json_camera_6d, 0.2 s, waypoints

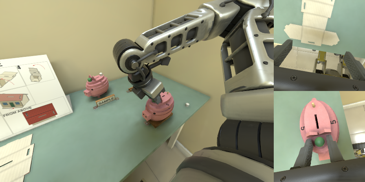R 68 29 363, 42 51 75, 60 46 -65, 30. L -334 92 89, 0 82 57, 82 -33 47, 110. Base. Head -35 35. Camera 369, 0 -82 -57
{"right": {"position": [0.068, 0.029, 0.363], "rotation": [0.677, -0.726, 0.118, 0.605, 0.457, -0.652], "gripper": 0.030}, "left": {"position": [-0.334, 0.092, 0.089], "rotation": [-0.574, -0.468, 0.672, 0.819, -0.329, 0.470], "gripper": 0.110}, "base": [0.000, 0.000, 0.000], "head": [-0.610, 0.609]}

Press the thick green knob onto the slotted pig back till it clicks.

{"right": {"position": [0.068, 0.029, 0.363], "rotation": [0.669, -0.733, 0.127, 0.617, 0.452, -0.644], "gripper": 0.031}, "left": {"position": [-0.334, 0.092, 0.090], "rotation": [-0.574, -0.468, 0.672, 0.819, -0.329, 0.470], "gripper": 0.110}, "base": [0.000, 0.000, 0.000], "head": [-0.609, 0.609]}
